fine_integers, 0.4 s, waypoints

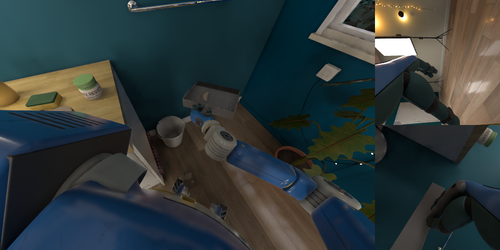R 476 141 882, 94 4 -33, -5 100 0, 17, tips 16 31 124, 22 62 125, 4 63 125. L -220 219 509, -54 -52 -66, 81 -53 -25, 96, tips 15 12 123, 21 -106 124, 4 -106 125. Base. Camera 113 36 1293, 51 27 -82, 47 -88 0
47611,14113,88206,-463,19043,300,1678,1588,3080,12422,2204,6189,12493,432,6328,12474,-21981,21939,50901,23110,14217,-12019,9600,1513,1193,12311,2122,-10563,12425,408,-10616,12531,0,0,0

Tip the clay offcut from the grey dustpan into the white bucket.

47702,14071,88228,-471,18973,309,165,1724,5283,11620,2082,4980,12087,455,5595,12178,-21936,21943,50927,23115,14234,-12037,9600,1511,1192,12311,2122,-10561,12426,408,-10614,12531,7988,-3764,2354
